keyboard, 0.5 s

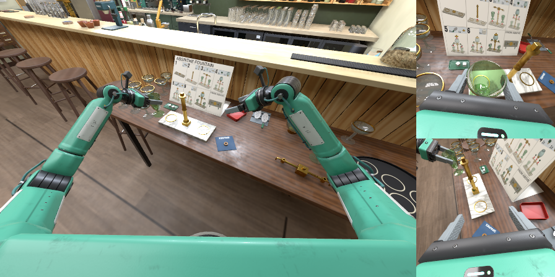R 117 353 512, -62 61 50, 62 0 78, 100. L -275 405 635, 58 51 63, 74 -1 -68, 69. Base. Camera 587, 0 75 67, 100 0 0

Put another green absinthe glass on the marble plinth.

R> d109 r5 s47 k1 e6 l1 L> x10
